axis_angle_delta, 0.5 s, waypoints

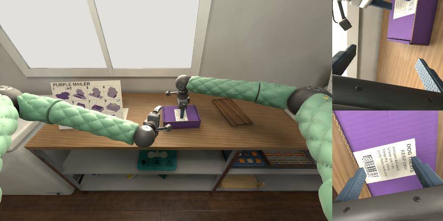R 791 -95 920, 2 0 -100, 100 6 2, 85. L 664 38 985, 90 -23 -37, -36 9 -93, 110. Base. Head 0 40. Camera 148 -1 1480, 76 0 -65, 0 -100 0

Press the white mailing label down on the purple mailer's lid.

right position: -0.2 0.0 -2.3; rotation: -0.32 0.76 -0.57 0.1
left position: 0.1 0.1 -0.1; rotation: -0.41 0.88 0.26 0.1
base: 0.0 0.0 0.0
head: 0.2 0.0
